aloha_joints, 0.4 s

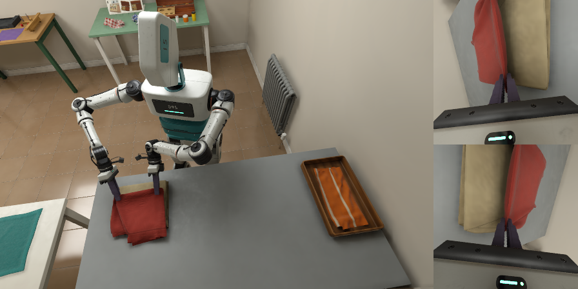R joints 66 70 -86 112 61 -39 -60, 528 -256 78, 54 31 -78, 73 28 62, 7. L joints 87 -6 -111 98 49 -89 41, 456 -61 78, 62 10 -78, -73 -27 -62, 8. Torso joints 383. Base. Camera 817 391 1143, -56 -15 -82, -21 98 -4
[1.513, -0.109, -1.935, 1.714, 0.853, -1.561, 0.708, 0.06, 1.147, 1.213, -1.495, 1.958, 1.061, -0.687, -1.055, 0.05, 0.383, 0.000, 0.000, 0.000]

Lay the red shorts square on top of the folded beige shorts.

[1.478, -0.167, -1.940, 1.736, 0.844, -1.621, 0.774, 0.03, 1.099, 1.301, -1.504, 2.041, 1.008, -0.645, -1.027, 0.01, 0.383, 0.000, 0.000, 0.000]
